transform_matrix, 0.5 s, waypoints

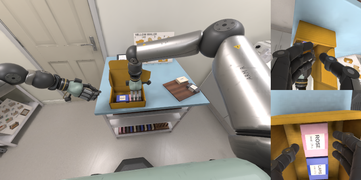R 546 -48 54, 0 0 -100, -100 2 0, 67, tips 0 -43 145, 23 41 147, 0 42 147, -23 42 147. L 519 190 136, 24 -68 -70, 94 33 0, 13, tips 0 16 145, 23 -15 147, 0 -14 147, -23 -15 147. Base. Head -6 47. Camera 135 -6 550, 68 -7 -73, -10 -99 0
right matrix: -0.016 -1.000 -0.003 0.546 -1.000 0.016 -0.004 -0.048 0.004 0.003 -1.000 0.054; gripper: 0.067; thumb: 0.000 -0.043 0.145; index: 0.023 0.041 0.147; middle: 0.000 0.042 0.147; ring: -0.023 0.042 0.147
left matrix: -0.231 0.944 0.237 0.519 0.658 0.331 -0.676 0.190 -0.716 0.000 -0.698 0.136; gripper: 0.013; thumb: 0.000 0.016 0.145; index: 0.023 -0.015 0.147; middle: 0.000 -0.014 0.147; ring: -0.023 -0.015 0.147
base: 0.000 0.000 0.000
head: -0.101 0.819

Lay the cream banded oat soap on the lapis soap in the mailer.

right matrix: 0.005 -1.000 -0.003 0.541 -1.000 -0.005 -0.020 -0.098 0.020 0.003 -1.000 0.117; index: 0.023 0.042 0.147
left matrix: -0.231 0.944 0.237 0.519 0.659 0.331 -0.676 0.191 -0.716 0.000 -0.698 0.136; index: 0.023 -0.014 0.147
